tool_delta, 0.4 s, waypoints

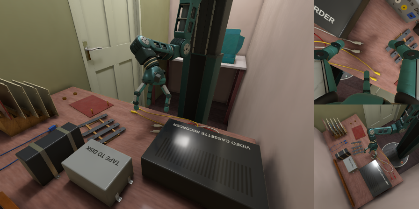R -24 312 506, -10 94 -31, -94 1 35, 119, tips 0 -68 152, 59 34 153, -59 34 153. Base. Camera 438, 0 52 85, 100 -1 0

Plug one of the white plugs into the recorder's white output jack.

R502423517506510451501t500501500i501500500m499500500
